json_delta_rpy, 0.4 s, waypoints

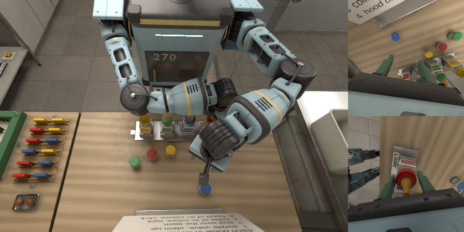R 301 158 143, 0 0 -100, 91 42 0, 58. L 520 78 256, 0 1 -100, -57 -82 -1, 64. Base. Camera 678 -50 863, -48 5 -88, 2 100 4

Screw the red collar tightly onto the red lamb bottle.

{"right": {"position": {"x": 0.0, "y": 1.1, "z": 1.2}, "rotation": {"roll": -0.1, "pitch": 0.0, "yaw": 8.9}}, "left": {"position": {"x": 0.0, "y": 0.1, "z": 0.3}}}
